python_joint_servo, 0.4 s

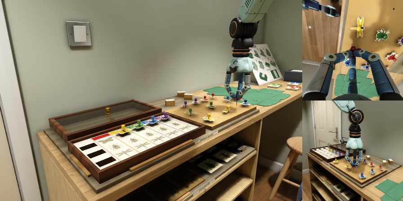R joints 30 13 116 7 43 -18, 347 -208 86, 0 0 -100, 96 -29 0, 5, tips 0 -10 146, 10 6 146, -9 5 146. Torso joints 247. Base. Camera -35 561 291, 74 -62 -27, -65 -76 -3
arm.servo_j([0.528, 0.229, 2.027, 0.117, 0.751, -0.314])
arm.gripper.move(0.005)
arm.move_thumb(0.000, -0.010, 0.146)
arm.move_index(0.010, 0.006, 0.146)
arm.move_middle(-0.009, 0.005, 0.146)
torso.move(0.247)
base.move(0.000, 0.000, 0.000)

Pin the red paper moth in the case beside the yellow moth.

arm.servo_j([0.381, 0.151, 2.043, 0.086, 0.810, -0.207])
arm.gripper.move(0.000)
arm.move_thumb(0.000, 0.004, 0.138)
arm.move_index(-0.009, -0.006, 0.133)
arm.move_middle(0.010, -0.005, 0.134)
